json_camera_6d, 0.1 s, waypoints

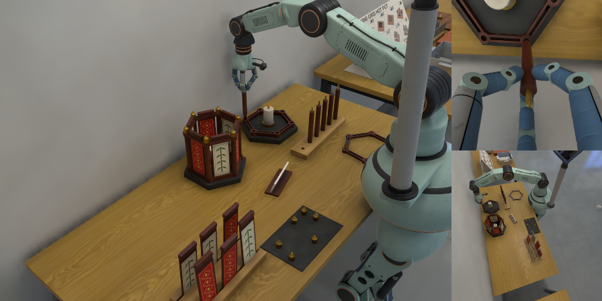R 71 -242 1831, 4 81 59, -93 24 -27, 12, tips 0 -13 146, 14 8 146, -12 7 146. Base. Camera 1069, -4 -81 -59
{"arm": {"position": [0.071, -0.242, 1.831], "rotation": [0.364, 0.537, -0.761, -0.931, 0.245, -0.272], "gripper": 0.012, "thumb": [0.000, -0.013, 0.146], "index": [0.014, 0.008, 0.146], "middle": [-0.012, 0.007, 0.146]}, "base": [0.000, 0.000, 0.000]}

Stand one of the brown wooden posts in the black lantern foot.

{"arm": {"position": [0.071, -0.239, 1.834], "rotation": [0.372, 0.539, -0.756, -0.927, 0.248, -0.279], "gripper": 0.000, "thumb": [0.000, 0.000, 0.139], "index": [-0.004, -0.002, 0.135], "middle": [0.006, -0.003, 0.135]}, "base": [0.000, 0.000, 0.000]}
